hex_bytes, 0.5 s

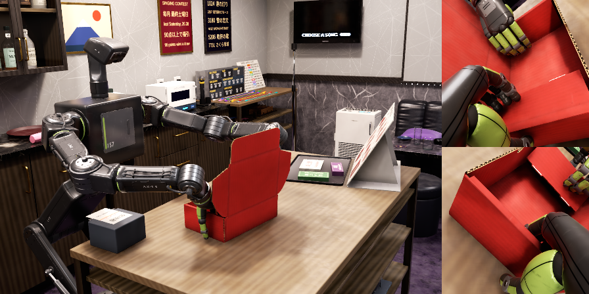R -47 574 1245, 0 100 0, 52 0 85, 26, tips 15 26 125, 21 67 125, 4 67 125, -13 68 121, -28 70 109. L 102 527 1417, -6 99 -14, 47 15 87, 49, tips 15 -16 124, 21 -78 125, 4 -81 125, -12 -78 121, -28 -79 109. Base. Camera 592, -1 25 97, 100 3 0

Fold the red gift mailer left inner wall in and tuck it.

800800800800800800B508008008008008008008008008008008008008008008007ED8588F56FE8047FA9CB80B7B37F680082A80080082A800800800800803829803800800800
